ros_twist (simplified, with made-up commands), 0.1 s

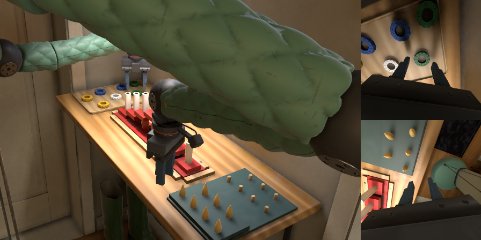R 452 -292 106, -1 0 -100, -97 -23 1, 35. L 906 248 44, 0 0 -100, 68 -74 0, 56. Base. Camera -169 -800 684, 71 53 -47, 62 -78 5

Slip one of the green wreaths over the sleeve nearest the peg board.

right_twist: {linear: {x: 0.000, y: 0.000, z: 0.000}, angular: {x: 0.00, y: 0.00, z: 0.00}}
right_gripper: {position: 0.035}
left_twist: {linear: {x: -0.001, y: 0.003, z: 0.003}, angular: {x: 0.00, y: 0.04, z: 0.01}}
left_gripper: {position: 0.056}
cmd_vel: {linear: {x: 0.000, y: 0.000}, angular: {z: 0.00}}
